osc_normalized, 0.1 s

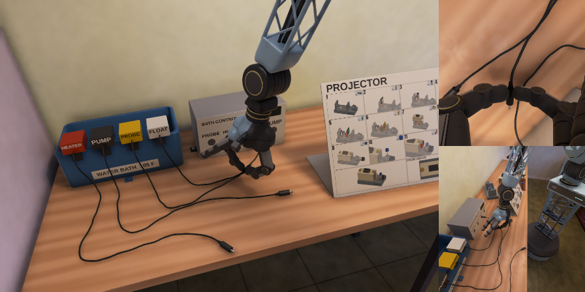R 698 -112 63, 21 5 -98, 97 -15 20, 4, tips 0 -17 158, 30 117 164, 0 11 160, -30 112 167. Camera 403 503 617, 42 -71 -56, -88 -47 -7

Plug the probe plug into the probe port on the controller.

[0.051, 0.000, 0.007, 0.010, -0.066, 0.097, 1.00, 0.000, 0.006, 0.000, 0.000, 0.000, 0.000, 0.000, -0.006, -0.003, 0.000, -0.009, 0.006]
